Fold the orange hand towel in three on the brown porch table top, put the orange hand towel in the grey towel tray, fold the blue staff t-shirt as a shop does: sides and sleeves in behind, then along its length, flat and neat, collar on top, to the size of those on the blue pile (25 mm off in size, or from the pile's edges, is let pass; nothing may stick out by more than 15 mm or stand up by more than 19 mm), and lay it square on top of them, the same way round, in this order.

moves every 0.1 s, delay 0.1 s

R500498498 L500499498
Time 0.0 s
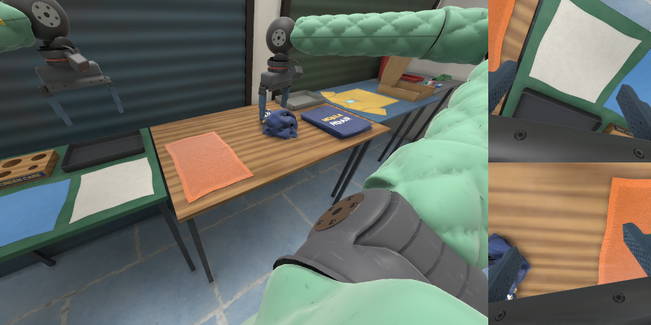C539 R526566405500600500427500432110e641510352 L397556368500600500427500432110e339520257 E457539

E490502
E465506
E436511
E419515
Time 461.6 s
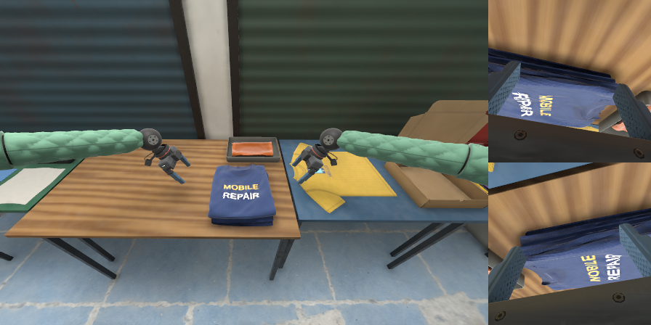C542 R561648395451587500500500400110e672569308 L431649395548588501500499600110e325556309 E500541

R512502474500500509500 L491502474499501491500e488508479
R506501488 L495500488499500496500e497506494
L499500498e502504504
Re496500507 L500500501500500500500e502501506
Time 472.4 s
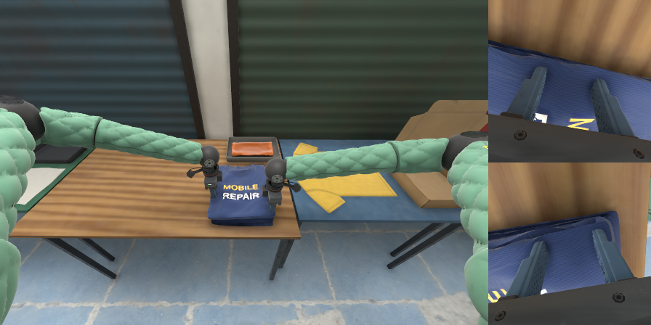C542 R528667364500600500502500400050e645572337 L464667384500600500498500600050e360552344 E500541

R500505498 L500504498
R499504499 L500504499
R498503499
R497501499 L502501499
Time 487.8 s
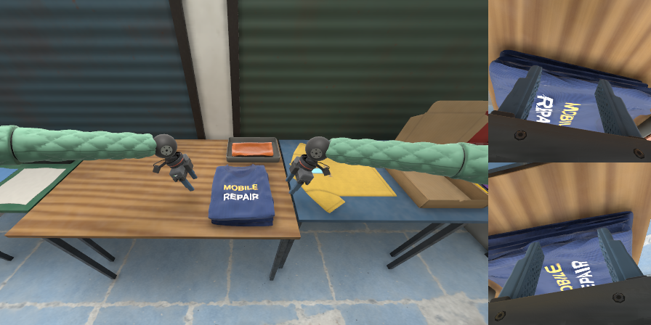C542 R547649377471596500501500400060e668567314 L445649382528596501498500600060e330551317 E500541

R471516487500499485490 L530516492500500514490
R472520486500500485500 L530519492500500514500
R473521487501500486500 L529521492499500514500
R484525492501500491500 L518525495500499509500
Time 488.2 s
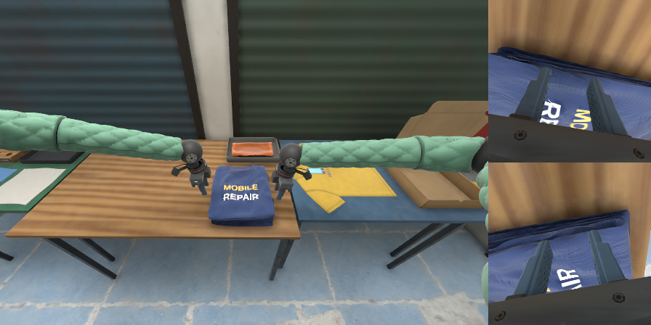C542 R534656372492600500502500400040e653568331 L458656378508600501498500600041e347548335 E500541

R495528496 L506528498e520516516
R499521497e493511505 L500521498500500500500e508513508
R499510498 L500509498
R499504500 L500504499
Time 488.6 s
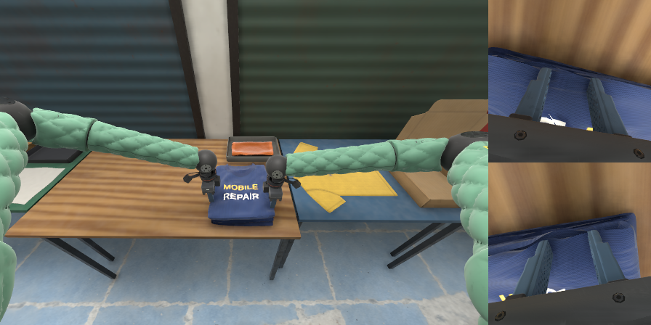C542 R530667369500600500502500400040e645572337 L462667377500600500498500600041e357552342 E500541

R499506499 L500506499
R499504500
R499502499 L500502499
R498503499 L500502499
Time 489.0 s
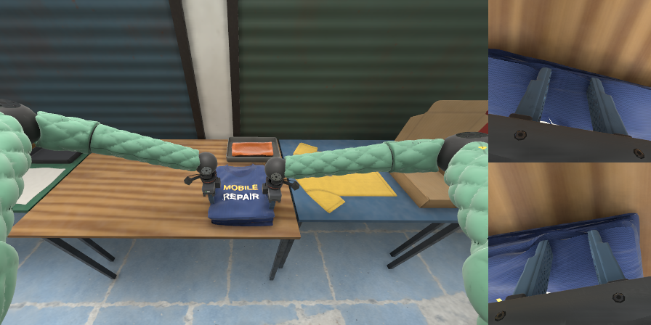C542 R529669370500600501502501400040e644573338 L463669378500600500498500600041e357553343 E500541

L500502499
R498503499 L501502499
R497503499 L501503499
hold
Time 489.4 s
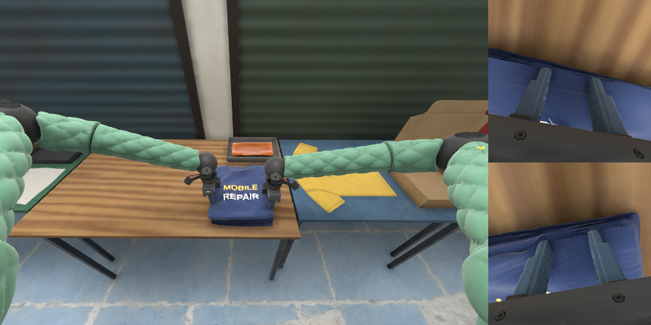C542 R529669370500600500502500400040e644573339 L463669378500600500498500600041e357553344 E500541

hold
hold
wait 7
R499493499 L500492499
R499482499 L500481499
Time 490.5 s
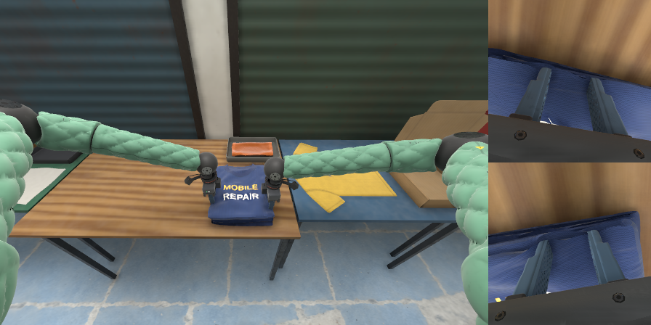C542 R529668370500600500502500400040e644572339 L463668378500600500498500600041e357553343 E500541

R499477498 L501477498e501489500
R499478500 L502478499500500500495
R500485513 L509485504500500500496
R501493526 L517493511500500500493
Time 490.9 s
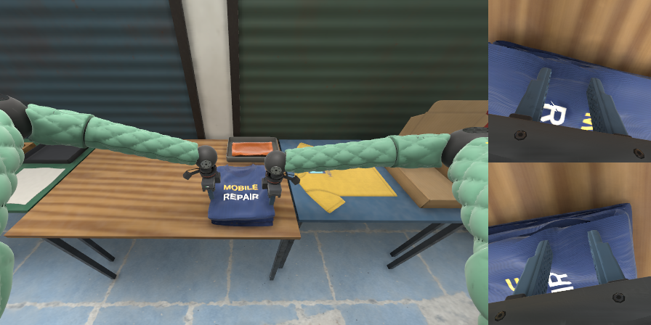C542 R528661371500600501502501400040e645569338 L464661378500600500498500600040e356549342 E500541

R501497533e489498509 L522497515
R500498535e488497510 L523498515500500500494
R500497533 L521497514
R500498530 L519498512
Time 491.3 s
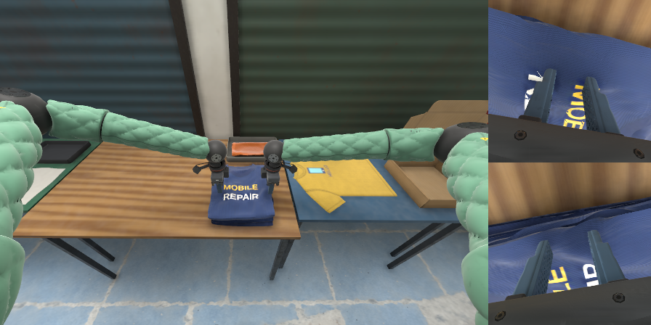C542 R528660385500600500502500400040e641567340 L473659384500600500498500600031e364549347 E500541

R500511517 L512510506e517510511
R499524505 L504521501e512514508
R499521499 L500518499
R499510499 L499510499
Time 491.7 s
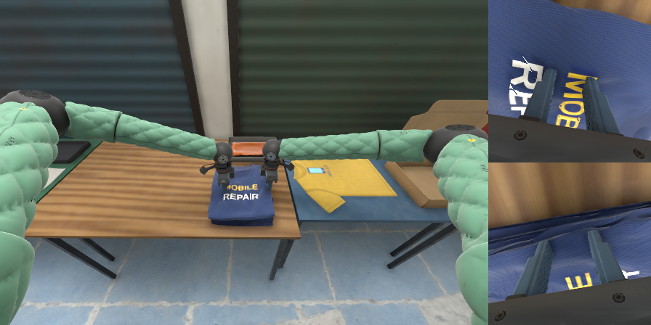C542 R528666392500600500502500400040e638570343 L477665387500600500498500600031e370551351 E500541

R499506498 L499506499
R499505498 L500504499
R499504498 L500503499
hold
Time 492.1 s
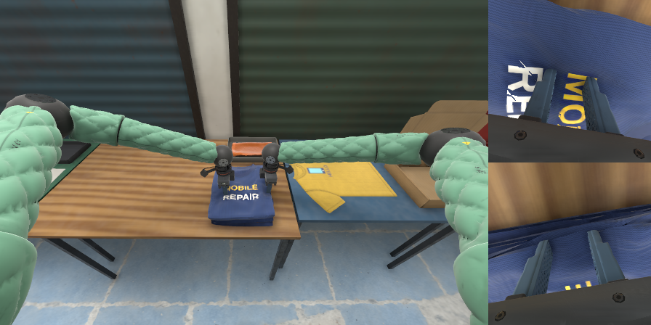C542 R528669392500600501502501400040e638573343 L477668387500600500498500600031e371554352 E500541

R499502499 L499501499
R499503499
R499503498 L500501499
R499503498
hold
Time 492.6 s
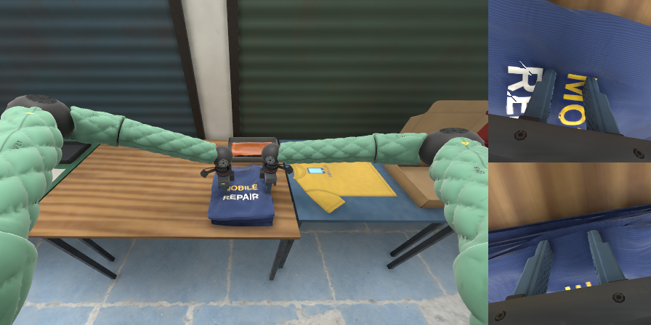C542 R528669393500600501502501400040e637573343 L477669387500600500498500600031e371554352 E500541

R499501498 L499499500
R499492498 L499490499
R499483498 L499480499
R499478498e499491502 L500476499
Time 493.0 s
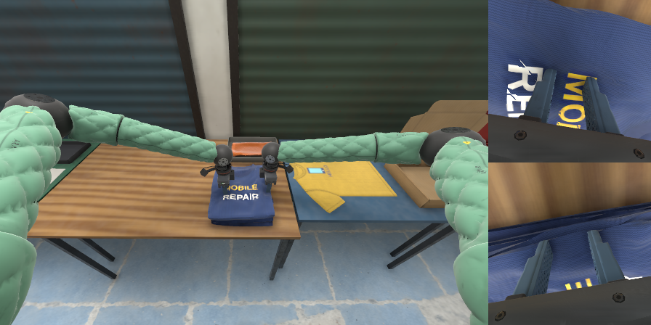C542 R528667392500600501502501400040e637572343 L477666387500600500498500600031e371553351 E500541

R499477501e498489503 L498479499500500500503
R499484512 L490486508
R498493523 L481494518500500500506e495499497
R497498529 L476499522
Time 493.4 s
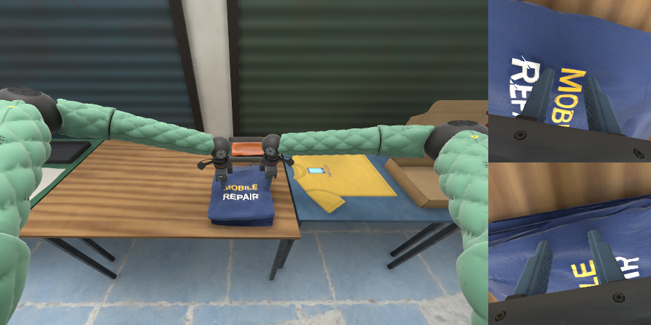C542 R528660396500600501502501400040e637568344 L474659390500600500498500600037e368549350 E500541

R497498530 L475499522500500500504
R498497529 L475499521
R499498527 L478500519
R499511515e485510509 L487513511e502511504
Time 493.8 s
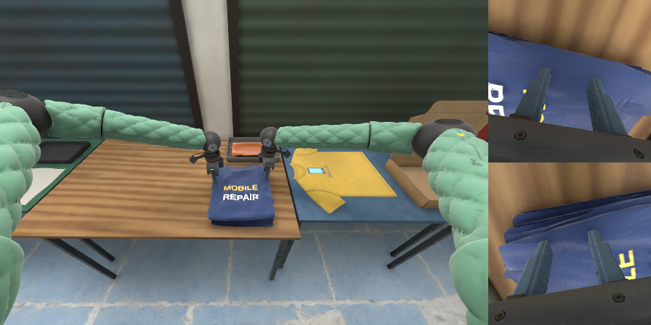C542 R527660409500600500502500400040e633568346 L464660400500600499498501600041e363549346 E500541

R499524503e487515506 L496525503e510516506
R501521499e492515503 L501521499
R501510499e493509503 L502510500
R501505499 L502505499
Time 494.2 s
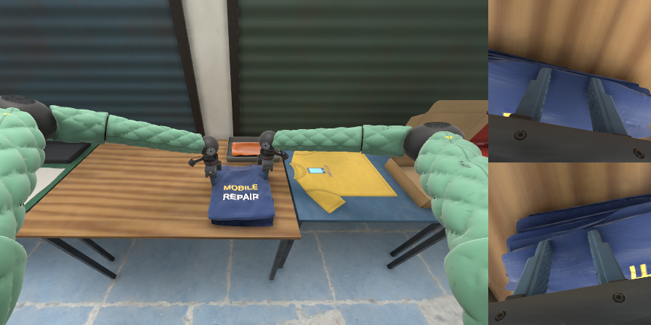C542 R527667412500600500502500400040e629571348 L462667402500600500498500600041e364553346 E500541

R500505499 L501504498
R500503499 L501503498
R500502499 L501502499
R500502499
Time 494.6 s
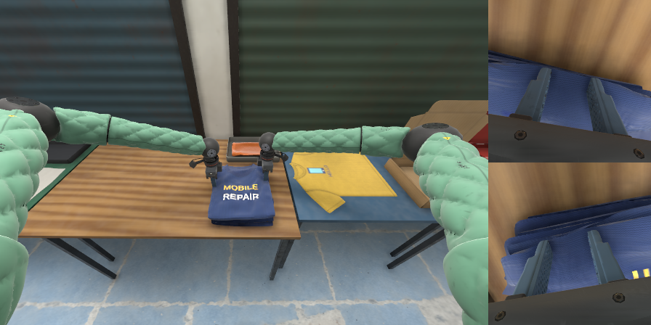C542 R527669412500600501502501400040e629572349 L462669402500600500498500600041e364554347 E500541

R500502499 L502502499
R500502499 L503502499
R500503499
L502502499
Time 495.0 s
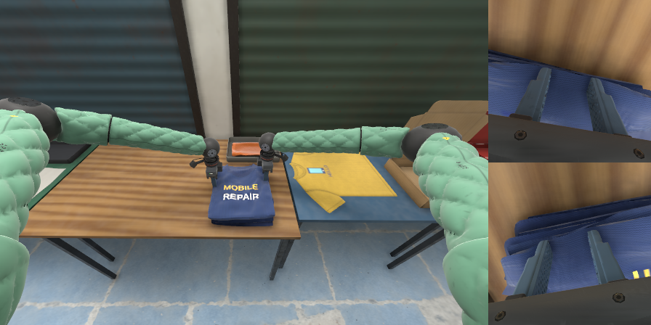C542 R527669413500600501502501400040e629573349 L463669403500600500498500600041e365554348 E500541

hold
hold
R500492498 L502491498
R500481498 L502481498
R500476499 L502476499
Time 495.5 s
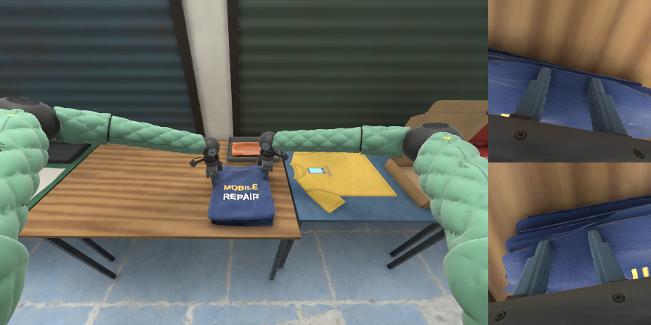C542 R527667412500600500502500400040e629572349 L463667402500600500498500600041e365554348 E500541

R502476497500500501513 L499477498501500499513e499491499
R510479492500500505500 L491479495501501496500
R518481487500500509520 L483481492500501492526
R523483484499501510500e531502478 L479483492500501489500
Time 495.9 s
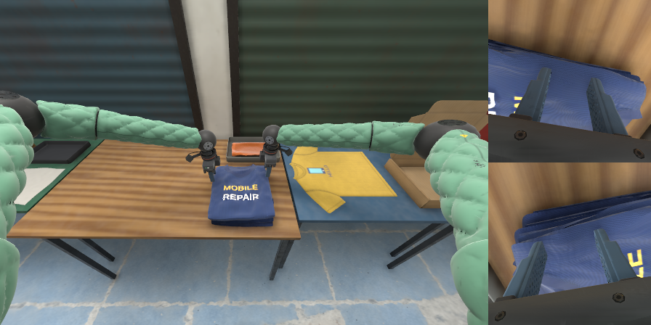C542 R530658410495600500502501400063e634568345 L460658401504600500499500600051e360549344 E500541

R522483484499501511514e530501477 L480483492500501489518
R522484485500501511500 L479484493500501490500
R524485485500501511507 L478484492500501489508
R526489483500501511500 L477488490500500489500
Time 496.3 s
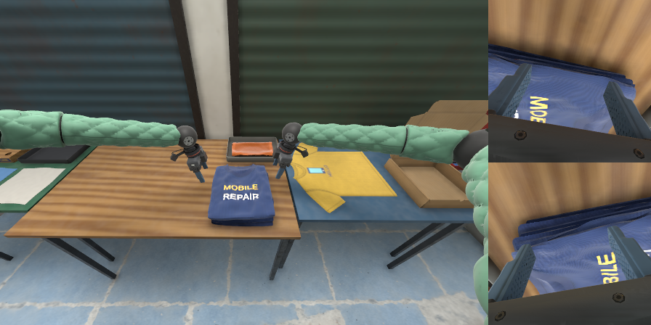C542 R541650403477597500500500400087e654568330 L450650398523597500500500600088e341551328 E500541

R530493481500500512508 L473493488500500488507e471511468
R531494481500500512500 L473495486500500488500e473512468
R531495481499500512507 L472495486500500488508e475513468
R531495481499500512500 L471495486500500488500e478513468
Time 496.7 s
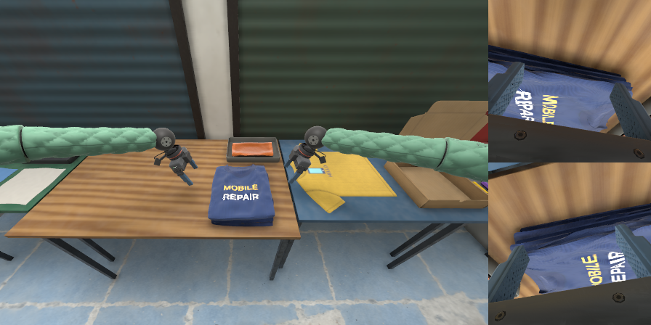C542 R554648395460592500500500400102e669570312 L438649393540592500500500600103e327556311 E500541

R530496481500500512508 L472495487500500488507e480514468
R531495482500500512500 L473495488500500488500e482513469
R529496483500500511500 L475496488500500489500e486509474
R518497489500500507500 L484497492500500493500e493506486
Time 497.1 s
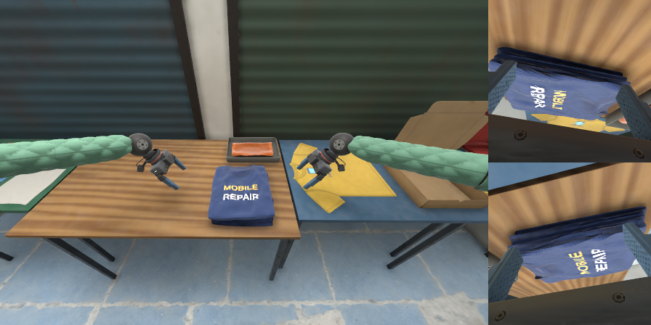C542 R566647388446584500500500400110e678571299 L427647388554584500500500600110e319559299 E500541

R506497496 L495497497e499504498
hold
L500501500
hold
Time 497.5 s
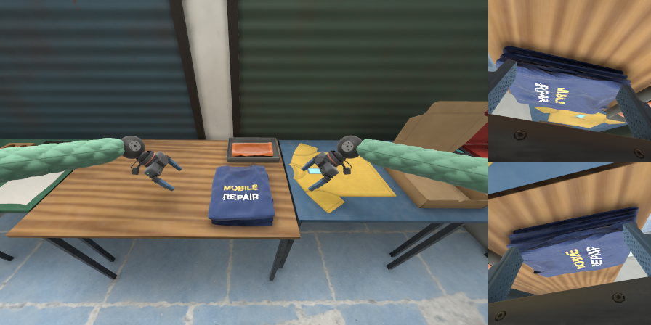C542 R569647387443582500500500400110e681572293 L424647387557582501500500600110e316561294 E500541

hold
R500498498
hold
hold
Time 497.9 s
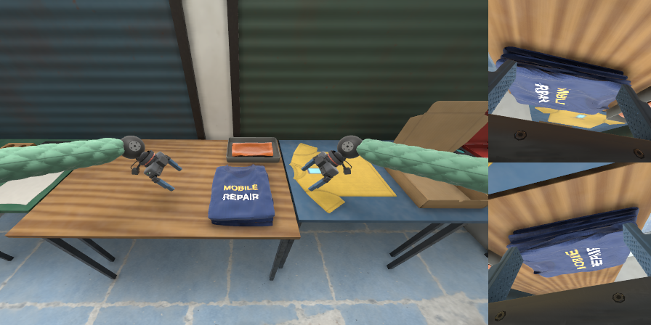C542 R569646387443582500500500400110e681572293 L424647387557582500500500600110e316561294 E500541

hold
hold
hold
hold
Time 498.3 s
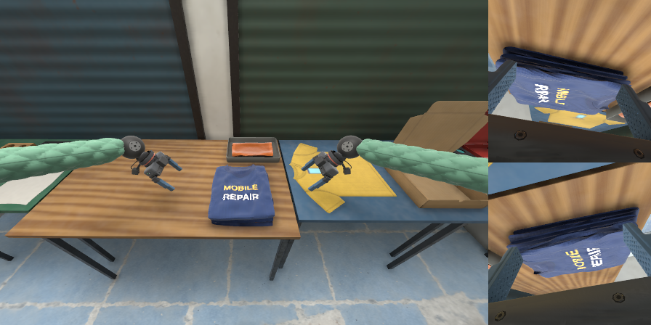C542 R569647387443582500500500400110e681572293 L424647387557582500500500600110e316561294 E500541

hold
hold
hold
hold
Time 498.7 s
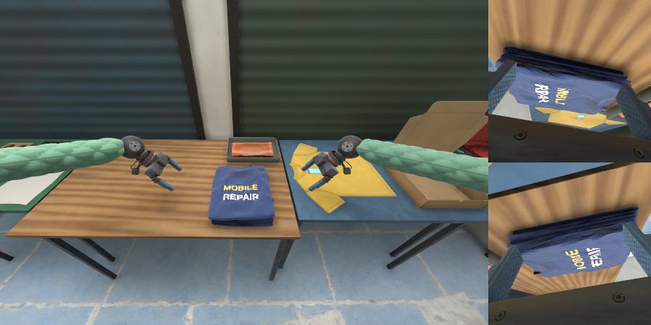C542 R569647387443582500500500400110e681572293 L424647387557582500500500600110e316561294 E500541

hold
hold
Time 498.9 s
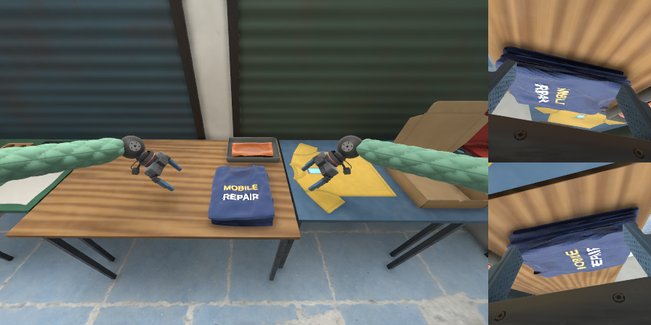C542 R569647387443582500500500400110e681572293 L424647387557582500500500600110e316561294 E500541

hold
hold
hold
hold
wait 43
done
